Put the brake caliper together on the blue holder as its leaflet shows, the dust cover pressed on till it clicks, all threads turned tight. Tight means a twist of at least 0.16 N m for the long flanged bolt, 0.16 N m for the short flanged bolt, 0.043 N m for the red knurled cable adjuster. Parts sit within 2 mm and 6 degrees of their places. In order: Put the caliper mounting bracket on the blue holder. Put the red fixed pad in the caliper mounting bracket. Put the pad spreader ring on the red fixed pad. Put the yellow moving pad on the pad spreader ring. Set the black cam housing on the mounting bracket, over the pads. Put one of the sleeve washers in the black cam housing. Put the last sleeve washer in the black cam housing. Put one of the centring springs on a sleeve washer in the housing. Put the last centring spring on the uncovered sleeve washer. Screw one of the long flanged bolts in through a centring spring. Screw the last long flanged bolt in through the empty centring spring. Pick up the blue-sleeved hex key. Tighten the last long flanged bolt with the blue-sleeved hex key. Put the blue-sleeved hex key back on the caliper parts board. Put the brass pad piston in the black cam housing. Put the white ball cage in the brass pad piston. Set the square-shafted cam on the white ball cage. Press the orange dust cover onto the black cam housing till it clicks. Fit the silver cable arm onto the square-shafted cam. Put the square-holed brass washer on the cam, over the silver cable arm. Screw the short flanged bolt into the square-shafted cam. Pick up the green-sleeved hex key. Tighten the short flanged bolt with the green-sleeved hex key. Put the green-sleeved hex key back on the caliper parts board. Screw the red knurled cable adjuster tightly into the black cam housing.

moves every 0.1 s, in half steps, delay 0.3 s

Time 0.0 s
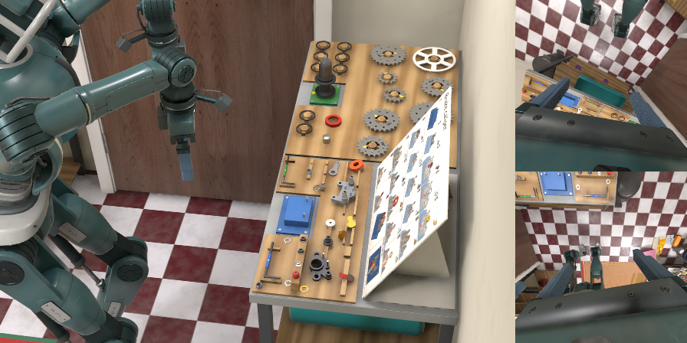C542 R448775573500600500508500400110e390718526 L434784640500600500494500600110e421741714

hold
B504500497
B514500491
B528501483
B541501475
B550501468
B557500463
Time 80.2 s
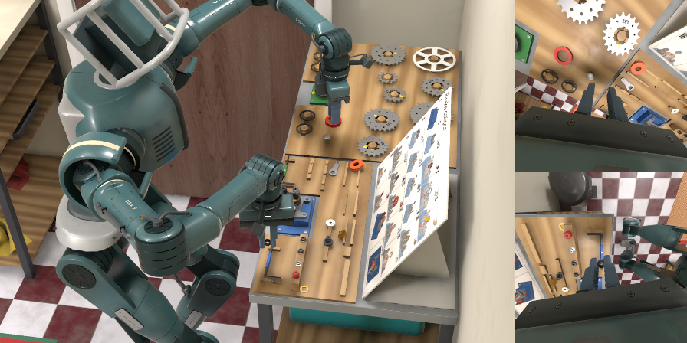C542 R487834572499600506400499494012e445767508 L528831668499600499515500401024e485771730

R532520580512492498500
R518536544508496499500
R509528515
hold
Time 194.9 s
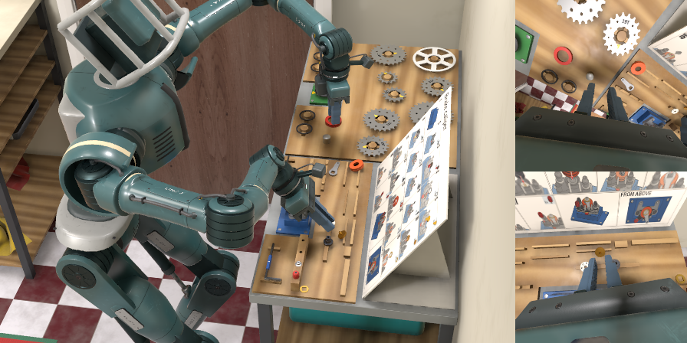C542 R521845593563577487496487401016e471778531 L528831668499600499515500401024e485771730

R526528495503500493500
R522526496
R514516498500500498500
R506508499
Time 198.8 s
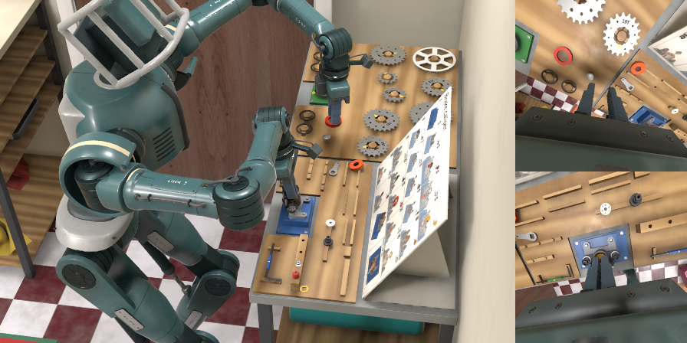C542 R500839611518598497483500401004e475775539 L528831668499600499515499401024e485772730

R502504500503500516500
R502502500503500516500
R502502500502500514500
R502502500502500512500
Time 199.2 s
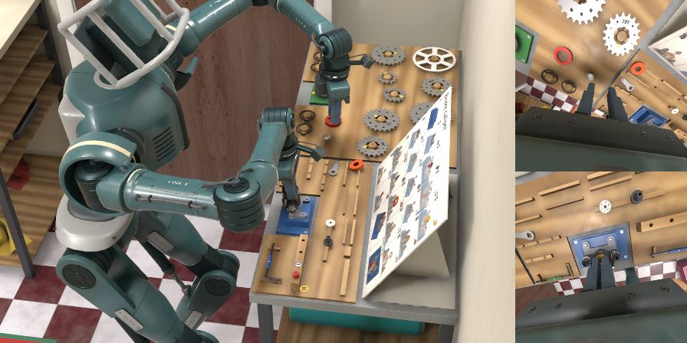C542 R500840611512599498483500401004e475776539 L528831668499600499515499401024e485772730

R502502500501500508500
hold
R500500500
hold
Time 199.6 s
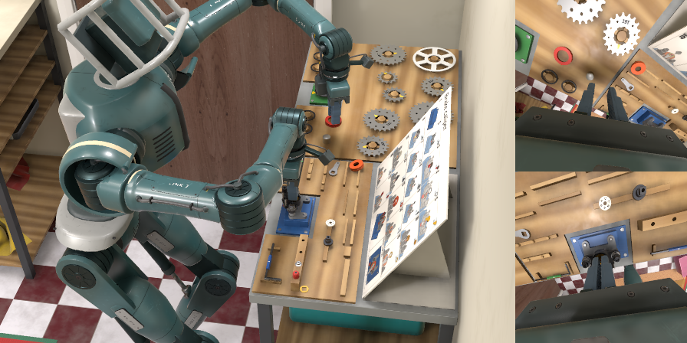C542 R500840611502600500483500401004e476778540 L528831668499600499515499401024e485772730

hold
R500502500
R500504500500500500511
hold
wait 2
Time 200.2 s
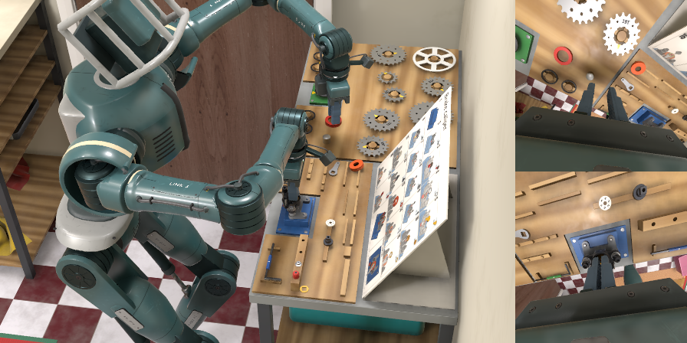C542 R500841611501600500483500401004e476779540 L528831668499600499515499401024e485772730

hold
R500494498
R502486498
R508468497500498500500
R519456491500496500517
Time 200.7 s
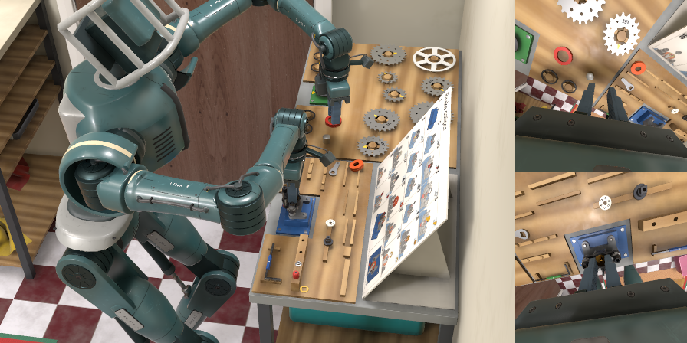C542 R500841611501600500483500401015e476779540 L528831668499600499515499401024e485772730

R550474473500488500500
R578502458498482500500
R583532455498480500500
R569552463500482500500
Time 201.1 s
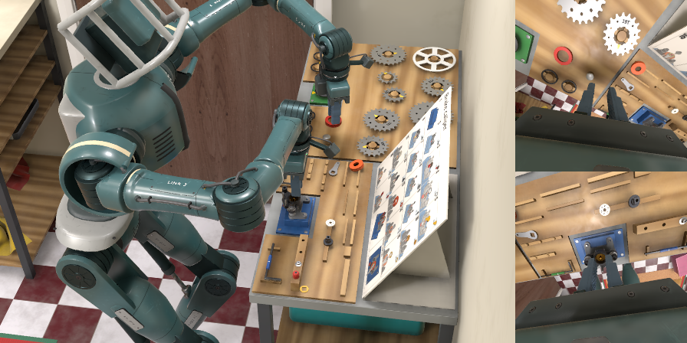C542 R504834609501600500486500401022e475776539 L528831668499600499515499401024e485772730

R541558479500490500500
R515552491500496498500e502520502
R502530500
R500510498
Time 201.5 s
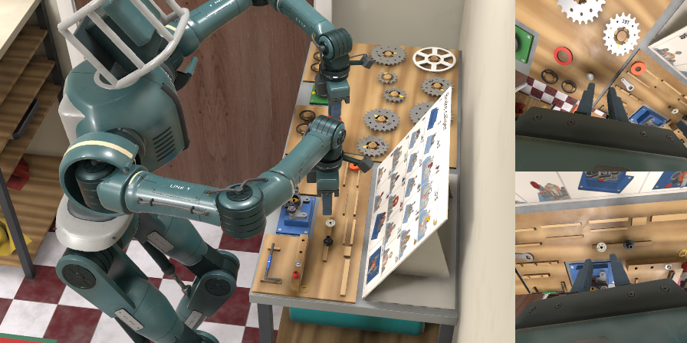C542 R520841601500600500499500400032e476781540 L528831668499600499515500401024e485772730

hold
R500500500
R500502502
R500514502
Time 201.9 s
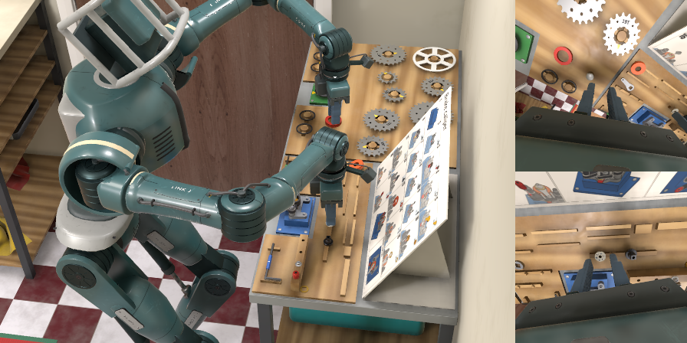C542 R521847600501600500500500400032e476784540 L528831668499600499515499401024e485771730

R500526502
R500524502
R500514500
R500508500
R500504500500500500486
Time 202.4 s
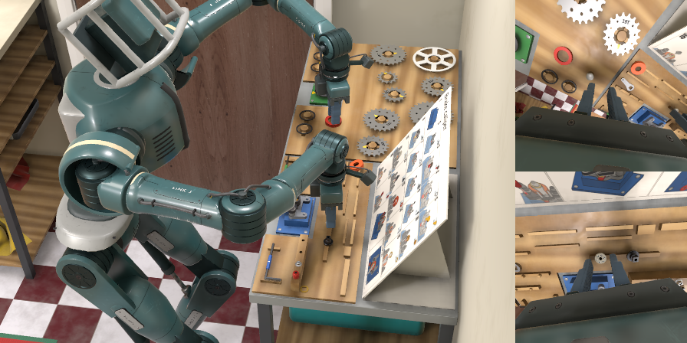C542 R521849601501600500500500400032e476785540 L528831668499600499515500401024e485771730

hold
R500500500
hold
hold
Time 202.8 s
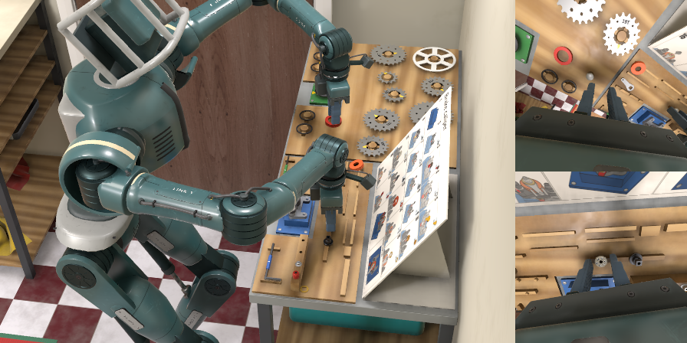C542 R521852601501600500500500400029e476786540 L528831668499600499515499401024e485771730

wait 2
R500496500
R500486500
R500460500
R496436503500496500500
R472424515500472500500
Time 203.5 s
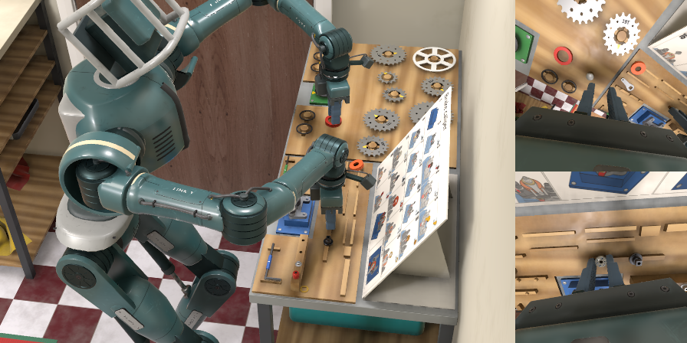C542 R521852601501600500500500400020e476786540 L528831668499600499515499401024e485771730

R444428530500446500500
R424454542500426500500
R417486545500418502500
R437518534500438502500
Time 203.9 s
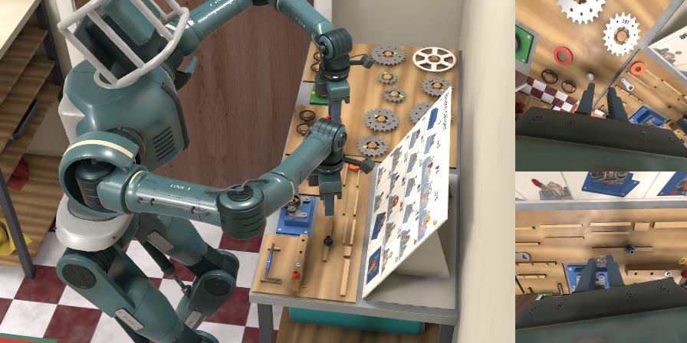C542 R518839602501600500509500400020e476780540 L528831668499600499515500401024e485771730

R465538518500464500500
R485530509500484500500
hold
hold
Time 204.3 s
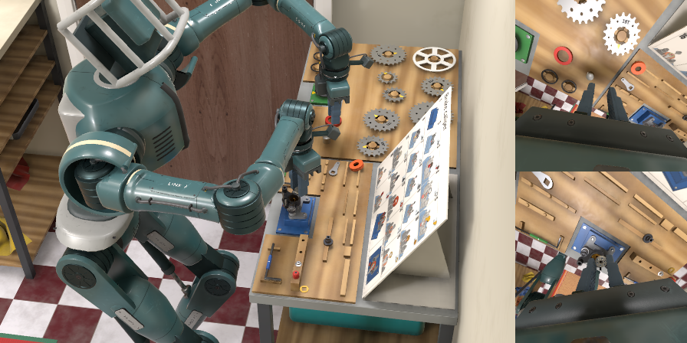C542 R502835610501600500559499419020e475778539 L528831668499600499515499401024e485771730

hold
R500504498
R498508498502500498500
R500508500
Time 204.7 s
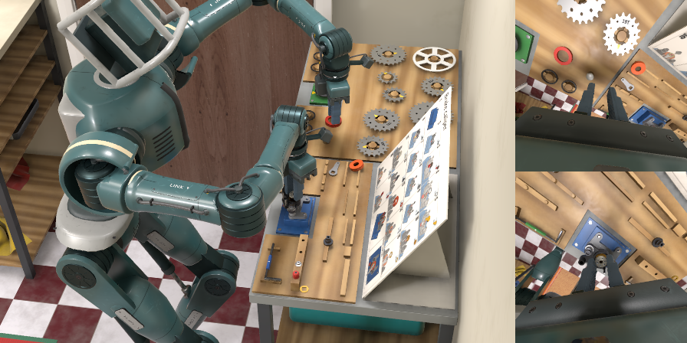C542 R501839611501600500564499423020e476780540 L528831668499600499515499401024e485771730

R500506500500500498500
R500504500
hold
R500502500
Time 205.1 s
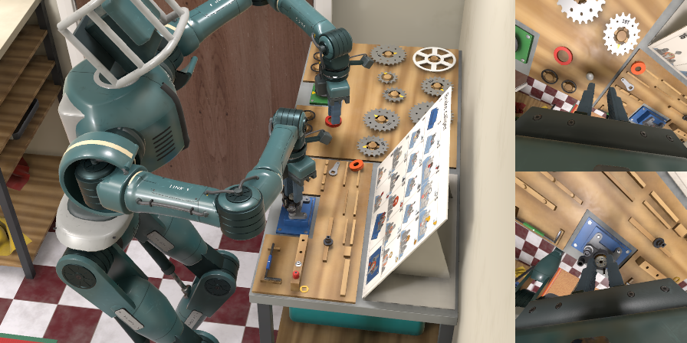C542 R501840611502600501564499423020e475781539 L528831668499600499515499401024e485771730

hold
hold
R500500500500500500512
hold
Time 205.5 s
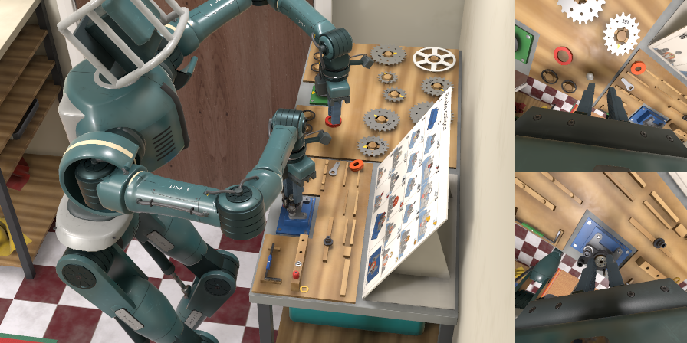C542 R500841611503600501564499423020e476781539 L528831668499600499515499401024e485771730

hold
hold
hold
R500494500e498488498
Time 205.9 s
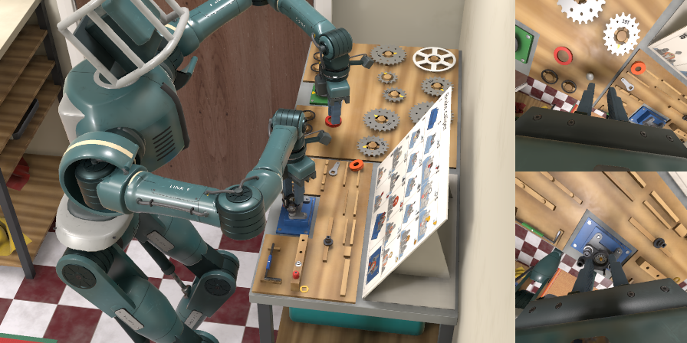C542 R500841611503600501564499423032e476781539 L528831668499600499515499401024e485771730

R502486500500502500500
R508468490500510500500
R518454474500524500487
R539470444500552502500
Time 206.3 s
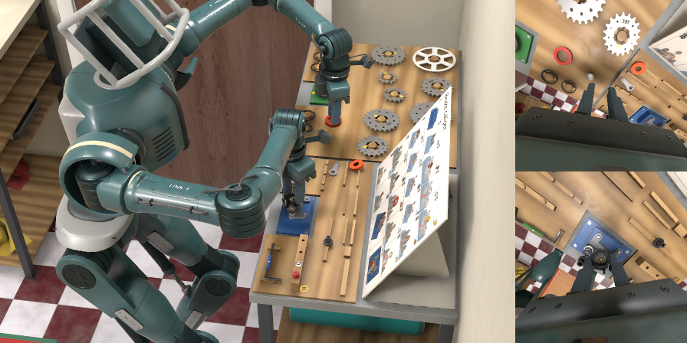C542 R500840611503600501564499423032e475780539 L528831668499600499515500401024e485772730

R560498416501578504500
R566518405503586504500
R561528410500582502500
R542542438498556500500
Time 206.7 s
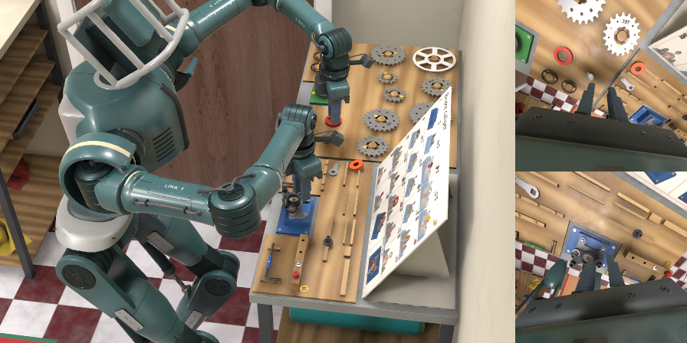C542 R507833602502600500539499408019e473776536 L528831668499600499515499401024e485772730

R519552470498526500500
R506536491500510498500
hold
hold
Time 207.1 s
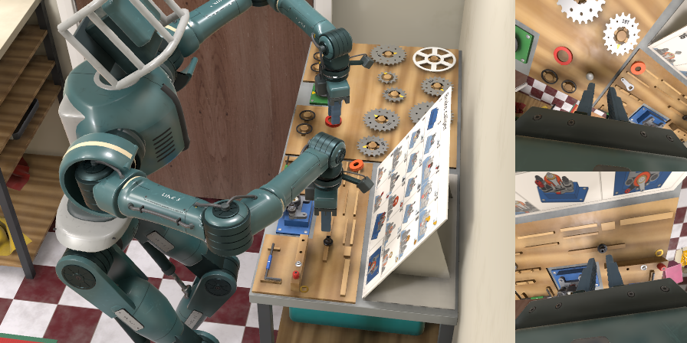C542 R518841586500600500489500401019e470780529 L528831668499600499515499401024e485772730

hold
hold
hold
R500510500
R502522502
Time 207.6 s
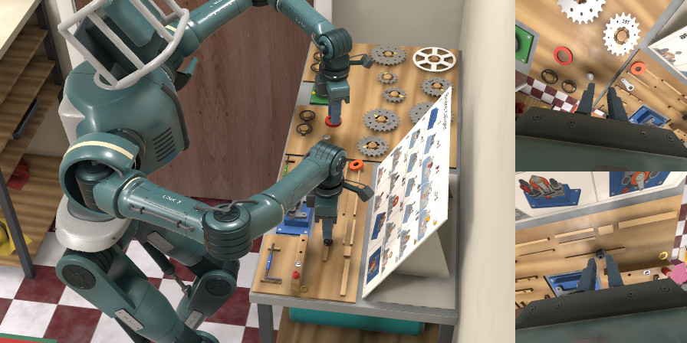C542 R519844586501600500487501401019e470783528 L528831668499600499515499401024e485772730

R502524502
R500520500
R500512500
R500506500500500500481
hold
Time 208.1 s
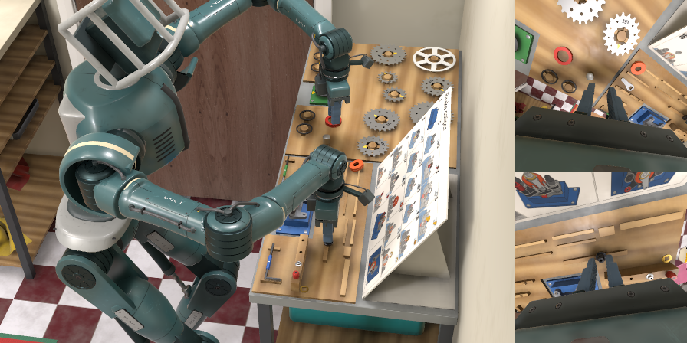C542 R519847586501600500487501401019e470784528 L528831668499600499515500401024e485772730

hold
hold
hold
hold
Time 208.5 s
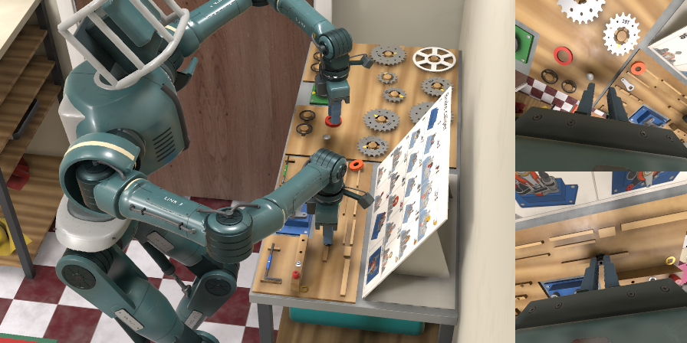C542 R519849586501600500487501401009e470785529 L528831668499600499515499401024e485772730

hold
R500494500
R500490500
R500484500
R500476500
R500460500e500476502
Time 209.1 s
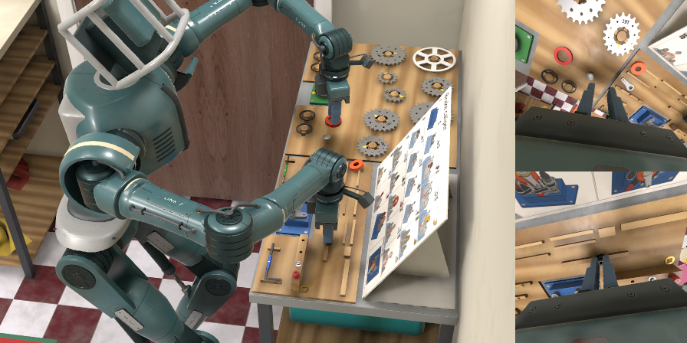C542 R519848586501600500487501401008e470785528 L528831668499600499515500401024e485772730

R497446507500498500500e498466502
R482438526501488496500
R466440547501478492500
R453458565502472487500
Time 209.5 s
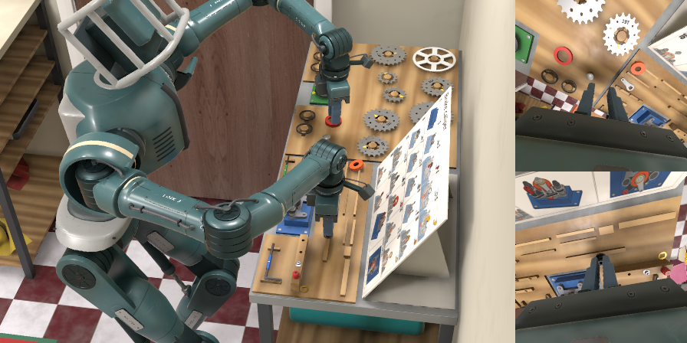C542 R519841586501600500487501401008e470782528 L528831668499600499515500401024e485772730

R445482579501466486500
R444496583501464484500
R447504576500466486500
R462520549501478492500
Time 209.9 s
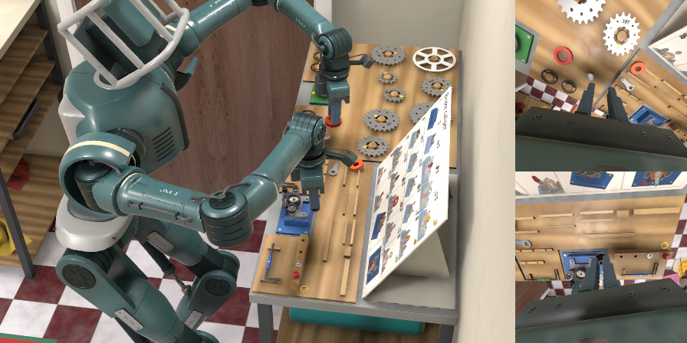C542 R510831597509600502505501400008e469775529 L528831668499600499515500401024e485772730

R481534522501490496500
R495526507
hold
hold
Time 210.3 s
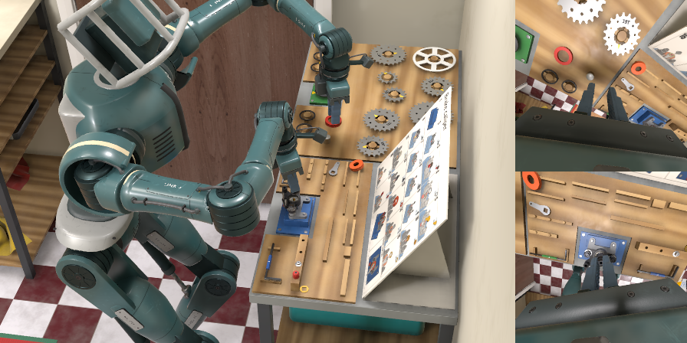C542 R500833611517598504526500403008e473774535 L528831668499600499515499401024e485772730

hold
R500506498
R500510498500502502500
R500510498
R500508500500502500500
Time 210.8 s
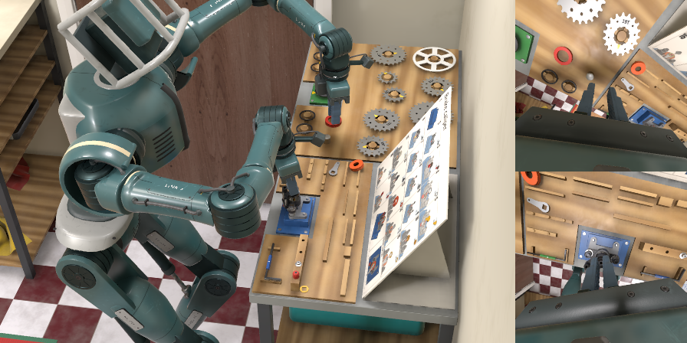C542 R500836611518598505526500403008e473776535 L528831668499600499515499401024e485772730

hold
R500502500
R498502500
R498502498
